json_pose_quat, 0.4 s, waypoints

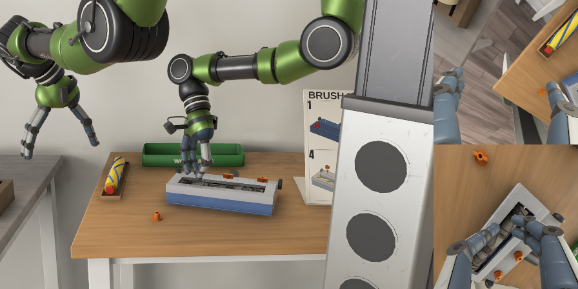R 414 -117 89, 9 -1 -100, 95 -28 9, 18, tips 0 -18 145, 12 17 147, -12 17 147. L 569 142 170, 0 0 -100, -18 -98 1, 126, tips 0 75 145, 12 -74 147, -12 -74 147. Base. Camera -311 639 474, 63 -72 -29, -75 -67 3
{"right": {"position": [0.414, -0.117, 0.089], "rotation": [0.031, 0.801, 0.597, 0.031], "gripper": 0.018, "thumb": [0.000, -0.018, 0.145], "index": [0.012, 0.017, 0.147], "middle": [-0.012, 0.017, 0.147]}, "left": {"position": [0.569, 0.142, 0.170], "rotation": [0.003, 0.996, -0.089, -0.001], "gripper": 0.126, "thumb": [0.000, 0.075, 0.145], "index": [0.012, -0.074, 0.147], "middle": [-0.012, -0.074, 0.147]}, "base": [0.000, 0.000, 0.000]}

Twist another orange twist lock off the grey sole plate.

{"right": {"position": [0.410, -0.222, 0.089], "rotation": [0.035, 0.951, 0.308, 0.011], "thumb": [0.000, -0.019, 0.145]}}
